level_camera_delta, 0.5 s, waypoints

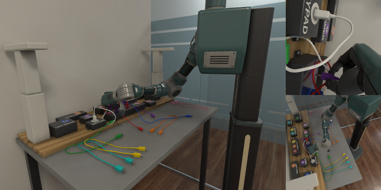R -197 300 979, -5 57 82, -100 -5 -3, 1, tips 14 35 124, 16 58 126, 6 45 63, -10 43 57, -22 42 51. Base. Camera 402, 0 23 97, 100 1 0

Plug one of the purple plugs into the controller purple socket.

R500504494500500500499t502510497i501490496m500500500r500500499l501499500 B500500500
